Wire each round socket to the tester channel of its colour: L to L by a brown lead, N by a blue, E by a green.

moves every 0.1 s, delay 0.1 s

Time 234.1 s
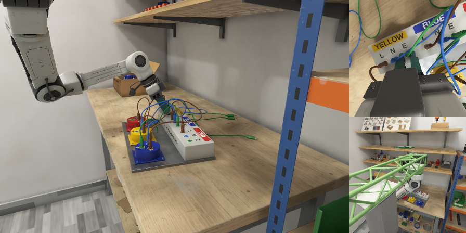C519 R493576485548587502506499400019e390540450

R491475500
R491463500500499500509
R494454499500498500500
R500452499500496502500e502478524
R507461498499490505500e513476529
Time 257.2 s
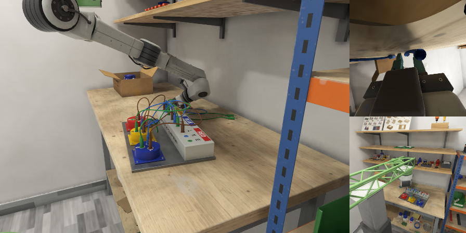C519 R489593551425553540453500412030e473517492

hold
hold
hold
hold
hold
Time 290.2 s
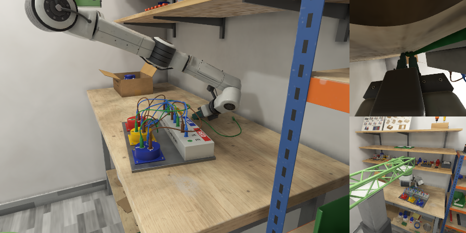C519 R525593514446553565423500436011e488515477

R506482485493498494500
R511479471488496490500
R518478456483494484500
R524481445479492480500
R528482440477492477500e488492517
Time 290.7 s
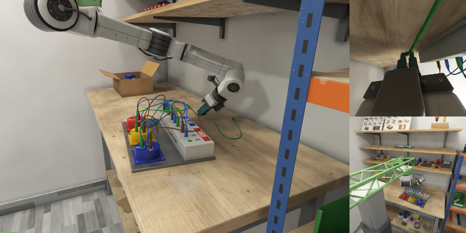C519 R531583499454574549428501431011e484507486

R532482438477492476500e489498513
R534481437477491476500e489503510
R535482438478490475500
R532482438481488475500
R527482439483484475500
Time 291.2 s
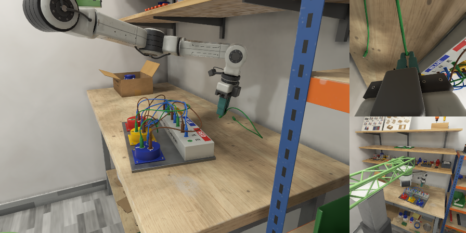C519 R548574467489599509440501420011e478507492

R522482439485480476500e488520502
R518482442488476476500e490517501
R515482446491474476500
R512482451493474476500
R502482459495476479500
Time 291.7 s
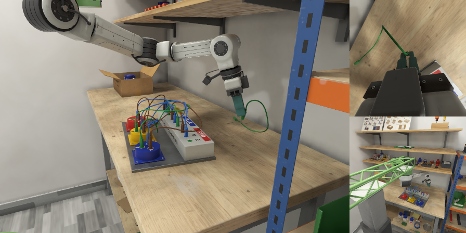C519 R558564437534594493478501403011e474516492

R489483468498478483500
R471484478499483489500
R455485485500487494500e493505503
R443487491500489499500e492503505
R437488492500490502500e493504504
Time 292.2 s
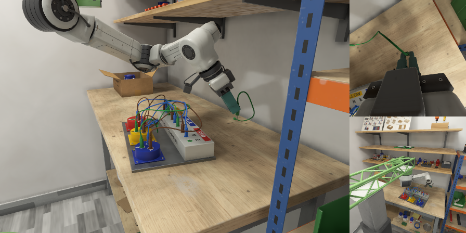C519 R545555424556583506510500401011e472522491

R436492493500491503500e496501503
R439498493500492502500e504484506
R449512496500493502500e508473508
R461526498501495503500e510473505
R477535500e505485503
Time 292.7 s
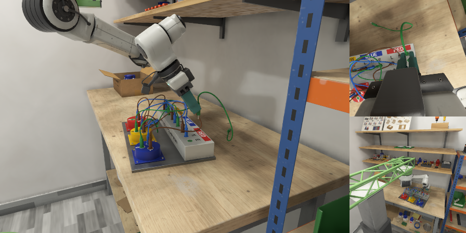C519 R515556420553584513525499403011e471517494

R490537500500499501500e498501501
R496529500e495508500
R499517500
R500507500
hold
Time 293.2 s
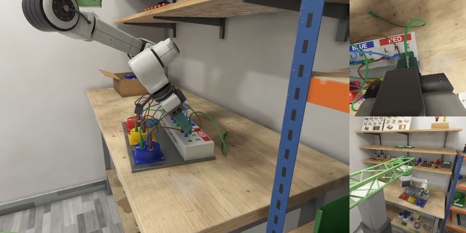C519 R511570420551585514527500404011e471516494

hold
R500503500
R500506500
R499507500
R499507500
R500505500
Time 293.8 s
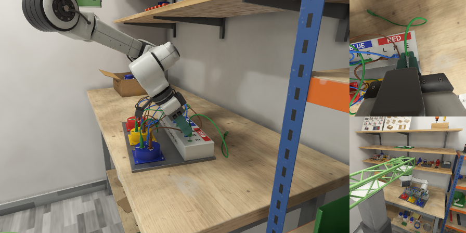C519 R511572420551585514527500404011e470518494

R500504500
hold
hold
hold
R500506500
R500511500
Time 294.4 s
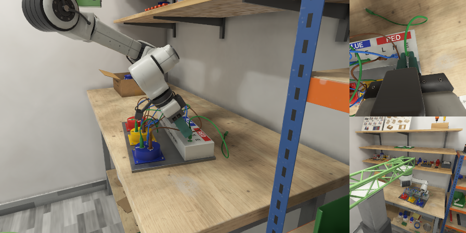C519 R511574420551585514527500404011e470518494

R500514500
R500515500
R500512500
R499511500
hold
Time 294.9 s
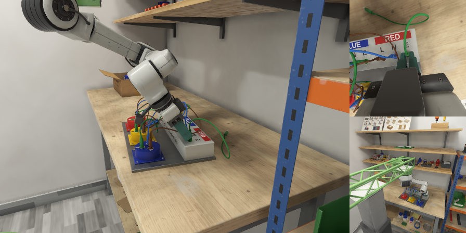C519 R511577420553583515527500404011e469520494

hold
R499503500
R499498500e502496501
R499497500
hold
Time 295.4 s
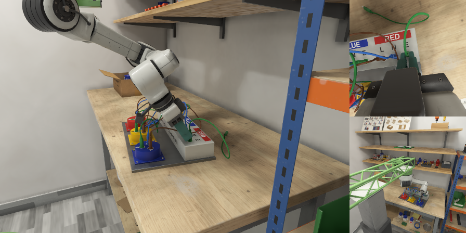C519 R511577420551585514526500404011e469520494

hold
R499497500500500500510
R499497500500500500508
hold
hold
hold
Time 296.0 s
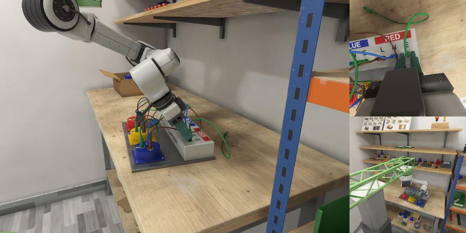C519 R511576420551585514526500404021e469519494

hold
hold
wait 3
R497494499
R494487498500500500505
R492474497
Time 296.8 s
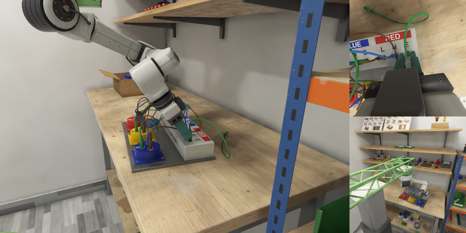C519 R510575420551585514527500404019e469519494

R494465495500501501511e511486498
R506462492500504503500e516480496
R522466488499507505500e518478494
R539477483499510507500e520481491
R550487480499514509500e521483487
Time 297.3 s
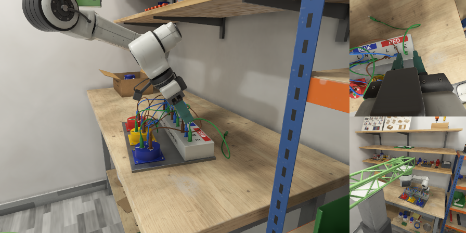C519 R512559416548587510521500402030e476511493

R553496484499519509500e515486490
R551502492499523508500e508490495
R544508505500528507500
R538513516501532505500
R533517526501534504500
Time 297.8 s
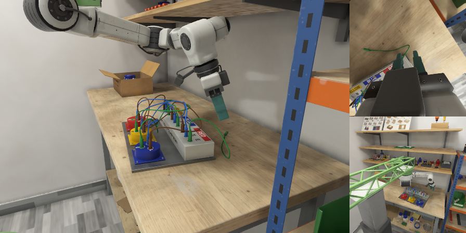C519 R538557411534594495484500401030e482504489

R530519531502536504500
R527520533502537504500
R524520533503537503500
R516520534504537503500e503501497
R508519534506537503500e504498497
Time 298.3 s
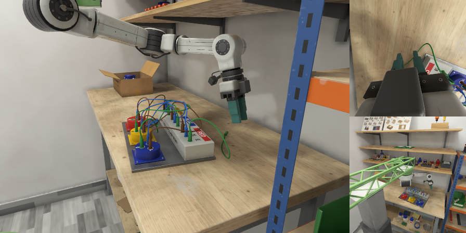C519 R554567426518597481427499431030e480507490

R498519535508537502500e501498500
R490519534509536502500e498500502
R487520535509536501500e496498505
R488520535509536501500
R490518533509533500500
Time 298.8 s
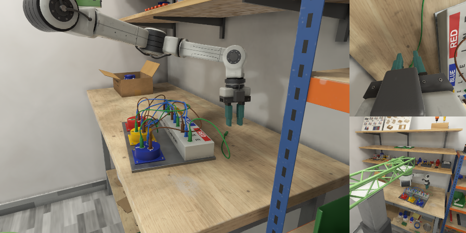C519 R552577445501599488400500491030e480506491

R493516529508529499500
R496511522506522498500
R498507514504514498500
R499503506502507499500
hold
